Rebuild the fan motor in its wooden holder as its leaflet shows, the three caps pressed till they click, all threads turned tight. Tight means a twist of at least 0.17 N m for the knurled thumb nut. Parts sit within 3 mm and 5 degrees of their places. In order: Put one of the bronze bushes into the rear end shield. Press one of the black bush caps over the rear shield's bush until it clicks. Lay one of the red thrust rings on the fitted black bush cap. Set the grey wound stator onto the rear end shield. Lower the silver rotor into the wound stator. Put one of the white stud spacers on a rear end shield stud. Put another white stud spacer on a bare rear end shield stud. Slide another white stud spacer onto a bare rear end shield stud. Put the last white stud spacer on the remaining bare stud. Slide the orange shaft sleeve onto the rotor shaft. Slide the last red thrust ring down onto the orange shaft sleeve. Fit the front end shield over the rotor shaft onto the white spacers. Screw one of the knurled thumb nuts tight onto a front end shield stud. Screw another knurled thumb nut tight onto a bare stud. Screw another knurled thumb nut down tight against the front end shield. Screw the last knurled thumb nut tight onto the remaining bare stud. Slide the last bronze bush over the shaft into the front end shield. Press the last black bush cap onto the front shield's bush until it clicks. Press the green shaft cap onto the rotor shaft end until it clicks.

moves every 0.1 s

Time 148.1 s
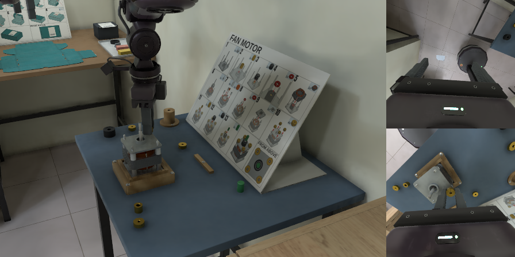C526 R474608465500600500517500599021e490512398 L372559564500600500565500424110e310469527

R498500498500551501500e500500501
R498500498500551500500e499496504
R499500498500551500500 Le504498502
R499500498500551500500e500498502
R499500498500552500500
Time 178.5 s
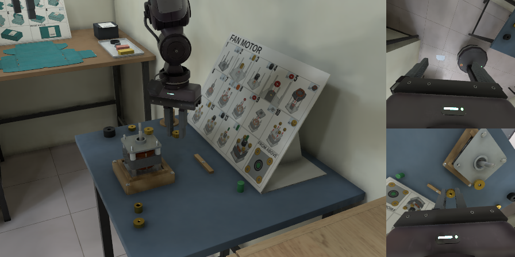C526 R490609462501600500404501527021e489500401 L372559564500600500565500424110e310469527

R481474471500446500500e502485471
R477474474500445500500e500484474
R473475477499445501500e498483481
R470477480499447501500e498489484
R470484481499451500500e499495487
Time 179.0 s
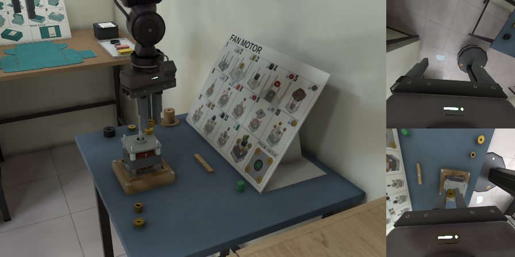C526 R477597451500600500421500438021e488492386 L372559564500600500565500424110e310469527

R472493483500455500500e499496492
R478507487500459500500e500498500
R485519491500464500500e502509506
R492521495500471501500e503517506
R497518498500480501500e503514505
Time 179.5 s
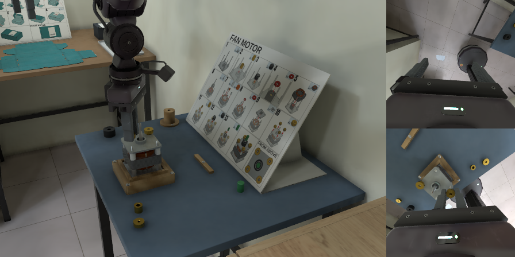C526 R467602445500600500486500401021e489494385 L372559564500600500565500424110e310469527

R500511499500489500500e502507503
hold
hold
hold
R500502499
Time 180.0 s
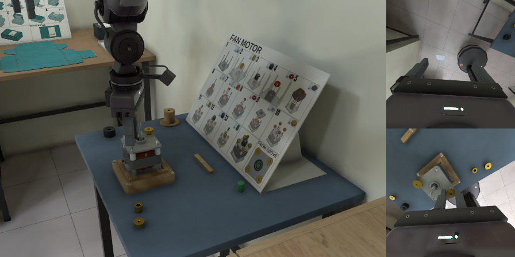C526 R467604445500600500493500400021e489496386 L372559564500600500565500424110e310469527

R500505500
R500506500
R500505499
R500505498
R499506498
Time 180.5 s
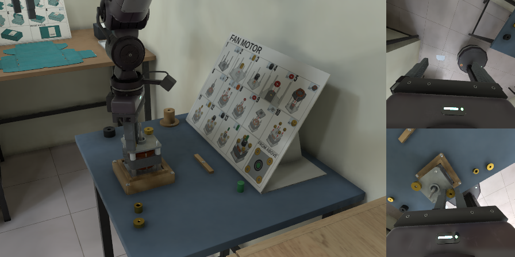C526 R467608446500600500492500400021e490498387 L372559564500600500565500424110e310469527

hold
R499501498
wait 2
R499501498500522500500
R499501498500544500500
R499501498500552500500
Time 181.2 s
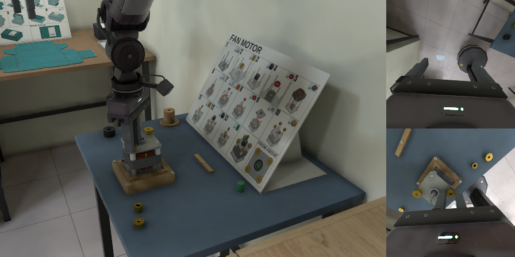C526 R467608445500600500461500408021e490500387 L372559564500600500565500424110e310469527

R499501499500552500500e501509499
R499501499501552500500
R499501499501553500500
R500501500500553500500e501507498
R500501500500553500500
